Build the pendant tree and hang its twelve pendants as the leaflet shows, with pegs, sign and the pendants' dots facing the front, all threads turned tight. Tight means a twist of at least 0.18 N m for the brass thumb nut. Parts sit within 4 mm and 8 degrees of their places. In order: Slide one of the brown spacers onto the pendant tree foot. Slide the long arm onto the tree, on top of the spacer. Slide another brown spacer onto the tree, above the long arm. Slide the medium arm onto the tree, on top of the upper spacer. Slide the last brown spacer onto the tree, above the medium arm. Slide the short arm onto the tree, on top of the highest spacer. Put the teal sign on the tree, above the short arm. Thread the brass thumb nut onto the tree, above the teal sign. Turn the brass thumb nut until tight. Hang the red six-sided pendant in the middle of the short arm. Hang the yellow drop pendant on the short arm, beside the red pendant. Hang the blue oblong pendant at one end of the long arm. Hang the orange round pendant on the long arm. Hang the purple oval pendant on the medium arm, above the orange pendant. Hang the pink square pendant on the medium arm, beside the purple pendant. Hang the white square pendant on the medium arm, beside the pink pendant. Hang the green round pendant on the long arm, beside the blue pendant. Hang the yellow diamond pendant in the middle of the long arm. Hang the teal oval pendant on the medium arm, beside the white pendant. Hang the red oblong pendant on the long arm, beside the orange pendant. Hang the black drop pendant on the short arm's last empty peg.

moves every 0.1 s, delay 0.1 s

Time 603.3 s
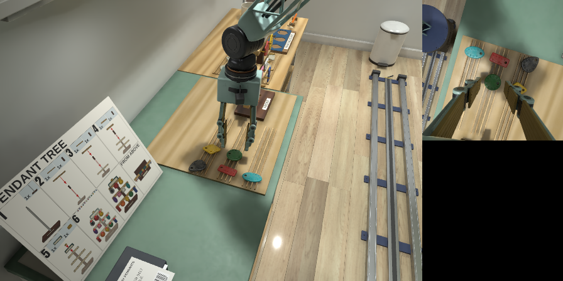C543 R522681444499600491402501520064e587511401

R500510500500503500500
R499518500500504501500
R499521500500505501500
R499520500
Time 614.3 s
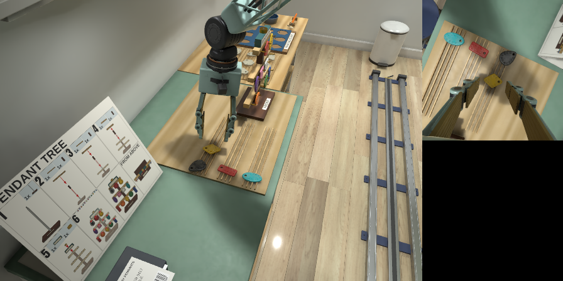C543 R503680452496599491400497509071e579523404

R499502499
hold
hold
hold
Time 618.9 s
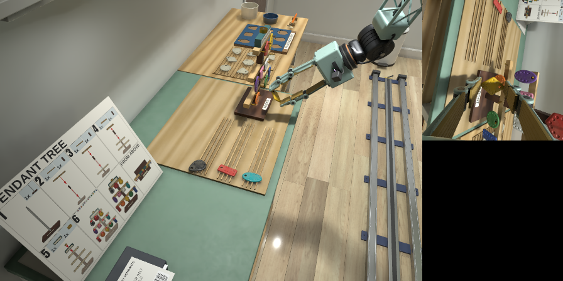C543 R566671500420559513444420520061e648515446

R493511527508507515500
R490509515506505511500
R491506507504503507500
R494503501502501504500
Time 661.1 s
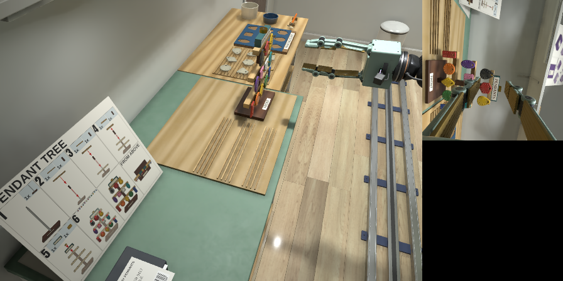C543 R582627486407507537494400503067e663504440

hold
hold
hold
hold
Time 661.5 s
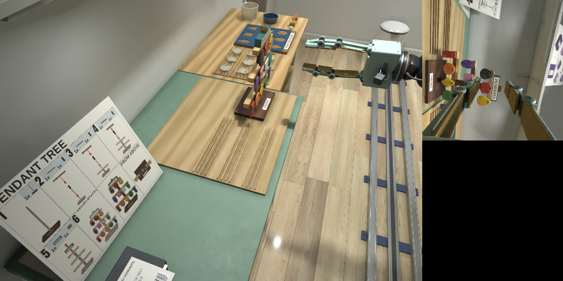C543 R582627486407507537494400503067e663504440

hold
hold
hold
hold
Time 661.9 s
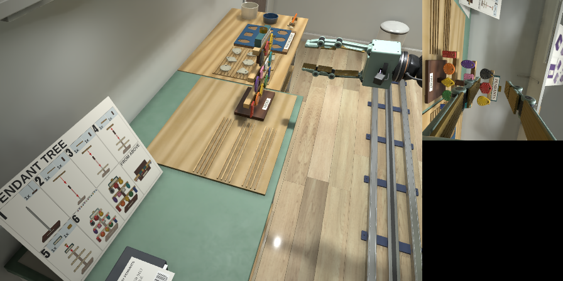C543 R582627486407507537494400503067e663504440

done
